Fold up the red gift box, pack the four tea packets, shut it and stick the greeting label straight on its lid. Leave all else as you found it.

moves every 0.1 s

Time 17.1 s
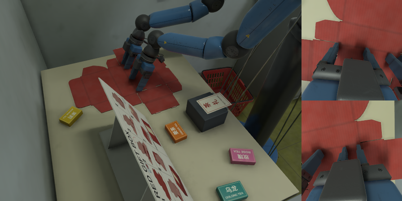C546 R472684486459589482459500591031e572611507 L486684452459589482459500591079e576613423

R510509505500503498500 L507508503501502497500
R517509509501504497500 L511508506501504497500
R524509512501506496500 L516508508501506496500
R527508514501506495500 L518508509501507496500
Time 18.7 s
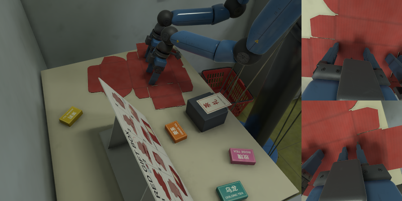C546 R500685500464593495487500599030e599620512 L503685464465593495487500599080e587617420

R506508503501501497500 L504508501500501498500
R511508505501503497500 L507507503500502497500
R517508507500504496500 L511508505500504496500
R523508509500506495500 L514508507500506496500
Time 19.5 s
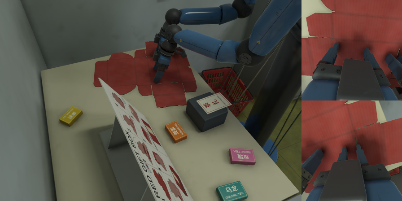C546 R512685505470595500500500600030e609620513 L510685469470595500501500600080e589618419

R526508510500508494500 L517508509500507495500
R524508509500506494500 L515508508500507495500
R520508507500505495500 L513508507500506496500
R513508505 L510508504500503497500
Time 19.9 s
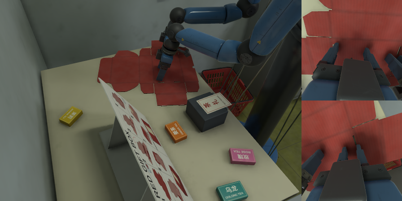C546 R520685508474597503510500599031e614620513 L515685472474597503510500600080e590618419

hold
R506508502500501498500
hold
hold
hold
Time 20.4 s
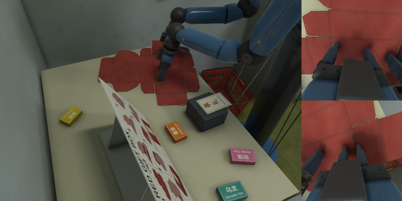C546 R521685508475597503511500599031e615620513 L516685472475597503510500599080e590618419

R504500502 L504501500
R506493502500499499496 L504496499500498498500
R513487500499496502500 L505497497500491499500
R525485498499492504488 L507501494500486500500
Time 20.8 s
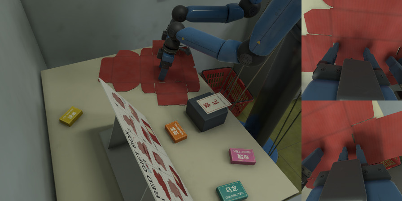C546 R524682509475597502508500600027e619620514 L517684472476597501504500600080e591618419

R538491496499488507500 L507507495500490500500
R548499494498484510492 L503509498
R552504495498483511500 L502510499
R551504495498483510496
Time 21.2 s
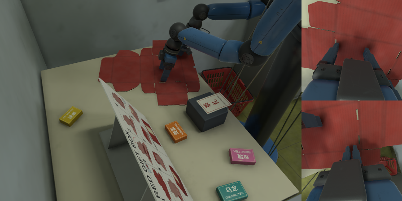C546 R544681507462592493486502599011e645614514 L518685471475597499496500600080e591618419

R549504495498483510500
R547504495499484509495
R538503496499487508500
R527502497499490506500
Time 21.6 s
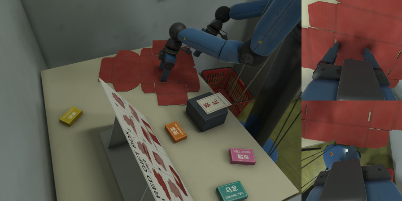C546 R564682504453586481463501593000e665602505 L518685471476597499496500600080e591618419

R514502498
R503501499500498500500
hold
hold
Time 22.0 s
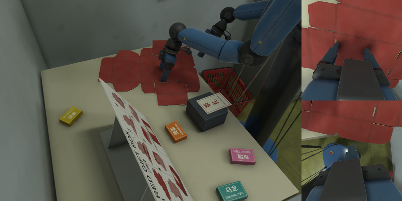C546 R568682504452585478459500591000e667600499 L518685471476597499496500600080e591618419

hold
hold
R499501500
R498501500
hold
